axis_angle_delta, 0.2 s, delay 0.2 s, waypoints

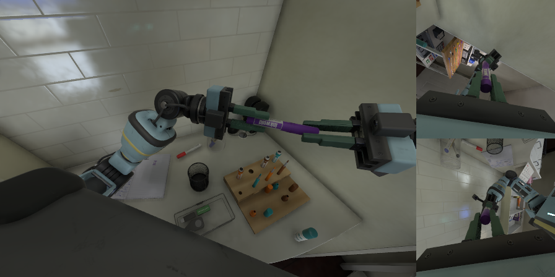R 436 -104 373, 6 97 -25, -97 0 -25, 20. L 435 -9 373, 1 -100 0, 27 0 96, 19. Base. Head 19 48. Camera 183 25 571, 63 22 -74, 32 -95 0

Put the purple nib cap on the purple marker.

right position: -0.2 0.8 0.0; rotation: -0.52 -0.20 0.83 0.7; gripper: 0.0
left position: -0.2 -0.1 -0.1; rotation: 0.57 0.28 -0.77 1.0; gripper: 0.0
base: -0.1 0.0 0.0
head: -0.1 -0.1
